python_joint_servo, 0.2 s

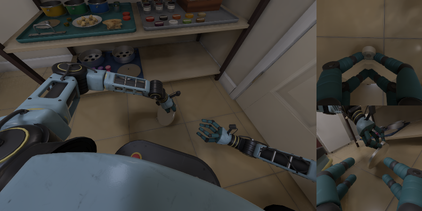R joints 65 63 -122 95 26 53 132, 382 -141 184, 21 97 -8, 92 -23 -32, 52, tips 19 -34 131, 19 34 131, -19 34 131, -19 -34 131. L joints 76 39 -104 105 -116 47 -75, 470 44 163, 25 -37 -90, -86 -50 -4, 16, tips 18 15 130, 19 -17 130, -19 -6 129, -19 3 129. Torso joints 36. Base. Head 17 57. Camera 118 20 722, 51 16 -84, 30 -96 0
right.servo_j([1.134, 1.105, -2.137, 1.658, 0.462, 0.929, 2.299])
right.gripper.move(0.052)
right.move_thumb(0.019, -0.034, 0.131)
right.move_index(0.019, 0.034, 0.131)
right.move_middle(-0.019, 0.034, 0.131)
right.move_ring(-0.019, -0.034, 0.131)
left.servo_j([1.331, 0.676, -1.807, 1.840, -2.032, 0.816, -1.305])
left.gripper.move(0.016)
left.move_thumb(0.018, 0.015, 0.130)
left.move_index(0.019, -0.017, 0.130)
left.move_middle(-0.019, -0.006, 0.129)
left.move_ring(-0.019, 0.003, 0.129)
torso.move(0.036)
base.move(0.000, 0.000, 0.000)
head.move(0.300, 1.002)

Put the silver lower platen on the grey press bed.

right.servo_j([1.110, 0.990, -2.107, 1.619, 0.532, 0.821, 2.329])
left.servo_j([1.303, 0.707, -1.783, 1.878, -2.198, 0.851, -1.026])
left.gripper.move(0.001)
left.move_thumb(0.019, -0.012, 0.115)
left.move_index(0.020, 0.025, 0.101)
left.move_middle(-0.019, 0.030, 0.099)
left.move_ring(-0.019, -0.033, 0.098)
